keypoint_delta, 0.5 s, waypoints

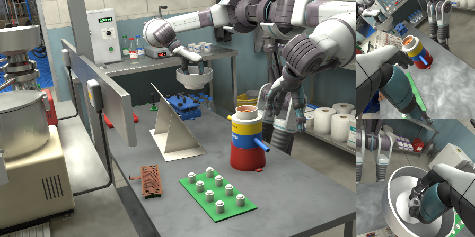R 38 411 1678, 1 100 1, 93 -1 -36, 11, tips 22 40 152, 34 74 155, 9 68 154. L 300 411 1057, 0 100 0, 24 0 -97, 119, tips 21 22 147, 30 -137 149, 5 -138 150. Base. Camera 716, -3 34 94, 100 9 0

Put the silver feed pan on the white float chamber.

R607502334511501493491501501t503521493i497484494m500494497 L501500500499500500499500500t500500500i500500500m500500500 B500500500
